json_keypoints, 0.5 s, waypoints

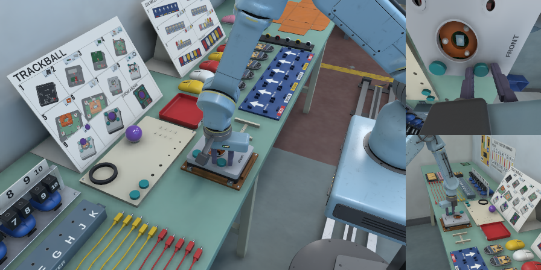R 469 165 56, 0 -2 -100, -97 -26 0, 30. Camera 218 753 680, 34 -68 -65, -90 -44 0
{"arm": {"points": [468.8, 166.9, 175.8, 492.9, 171.2, 55.7, 445.1, 158.3, 55.9]}}

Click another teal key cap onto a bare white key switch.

{"arm": {"points": [471.0, 165.7, 187.4, 494.7, 171.0, 67.3, 446.8, 158.1, 67.5]}}
